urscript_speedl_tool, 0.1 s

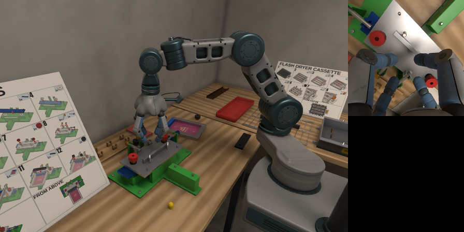R -63 409 672, 0 100 0, -61 0 -79, 48, tips 0 -33 157, 33 0 157, 0 33 157, -33 0 157. Base. Camera 551, 2 44 90, 100 -5 0

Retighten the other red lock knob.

speedl(in_tool([0.013, -0.211, 0.009, -0.01, -0.01, -0.60]), a=5)
rq_move(179)
set_thumb([0.000, 0.000, 0.000])
set_index([0.000, 0.000, 0.000])
set_middle([0.000, 0.000, 0.000])
set_ring([0.000, 0.000, 0.000])
set_base([0.000, 0.000, 0.00])
